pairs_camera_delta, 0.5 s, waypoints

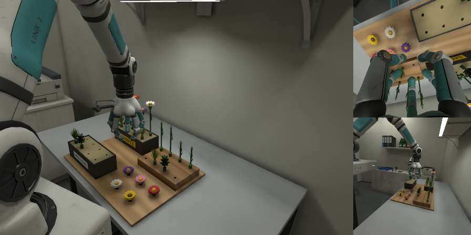R -184 61 849, -4 91 41, 46 -35 82, 53, tips 0 -34 147, 33 -10 146, 20 28 147, -20 28 147, -33 -10 147. Camera 589, 4 -91 -41

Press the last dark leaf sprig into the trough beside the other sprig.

position x=+140 y=+56 z=-15 rotation rx=-0.1 ry=+0.2 rz=-0.3 grip=+1 thumb thumb_x=+0 thumb_y=+0 thumb_z=+0 index index_x=+0 index_y=+0 index_z=+0 middle middle_x=+0 middle_y=+0 middle_z=+0 ring ring_x=+0 ring_y=+0 ring_z=+0 little little_x=+0 little_y=+0 little_z=+0
